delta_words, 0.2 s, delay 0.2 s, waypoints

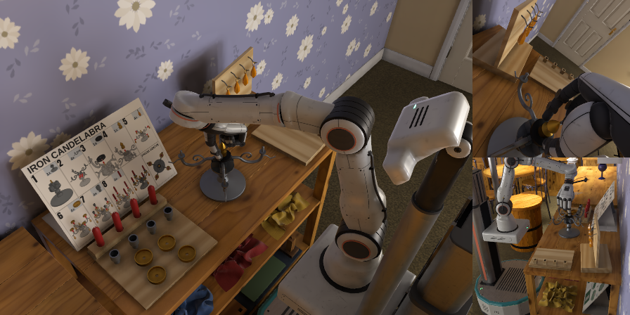R -31 981 981, 2 100 0, 70 -1 71, 13, tips 10 42 176, 33 90 178, 9 63 99, -14 58 88, -30 58 79. Base. Camera 1154, 1 72 69, 100 -1 0

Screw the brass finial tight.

R right 0 close 12t498515500i503485498m500500499r500500500l500500499 B500500500
